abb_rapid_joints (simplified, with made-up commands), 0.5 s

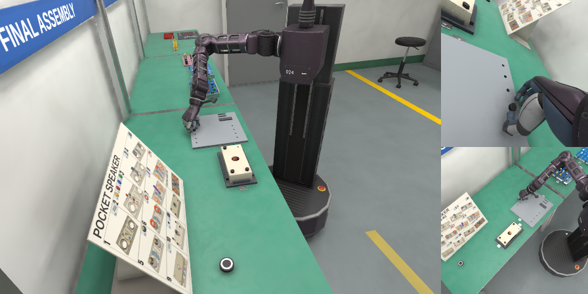R joints 90 85 -121 112 41 -34 58, 430 -370 0, 2 0 -100, 100 -3 2, 14, tips 14 20 91, 14 58 92, 5 36 62, -9 34 55, -19 34 49. Torso joints 621. Base. Camera 1288 281 624, -71 -42 -56, -48 87 -5
MoveAbsJ [89.6,85.2,-120.6,112.3,40.7,-33.7,57.8], v10, fine, tool0;
g_MoveTo 14.0;
Set_thumb [14.4,20.4,90.7];
Set_index [14.1,57.8,91.7];
Set_middle [5.3,36.3,61.8];
Set_ring [-8.6,33.6,55.1];
Set_little [-18.5,33.9,48.8];
Set_torso [621.0];
Set_base [0.0,0.0,0.0];

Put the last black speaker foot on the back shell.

MoveAbsJ [89.0,84.8,-120.7,111.9,39.8,-33.3,58.7], v10, fine, tool0;
g_MoveTo 9.4;
Set_thumb [14.3,24.4,90.6];
Set_index [14.1,52.7,91.5];
Set_middle [5.3,36.2,61.3];
Set_ring [-8.6,33.6,55.2];
Set_little [-17.5,32.9,49.8];
Set_base [0.0,-0.1,0.0];
